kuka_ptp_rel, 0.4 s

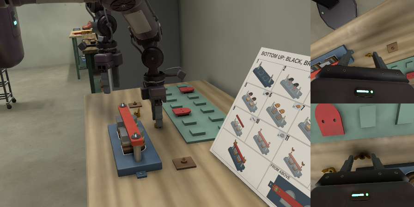R joints 89 -1 -118 68 -63 9 -11, 502 27 27, 0 0 -100, -12 -99 0, 56. L joints 104 42 -114 122 -72 0 133, 385 154 124, 1 0 -100, 57 82 0, 66. Torso joints 800. Base. Camera 236 -891 398, 26 91 -31, 95 -30 -7

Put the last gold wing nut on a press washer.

R: PTP_REL {A1 -0.01, A2 -0.28, A3 -0.06, A4 -0.37, A5 -0.18, A6 0.23, A7 -0.12}
R: GRIP(40.9)
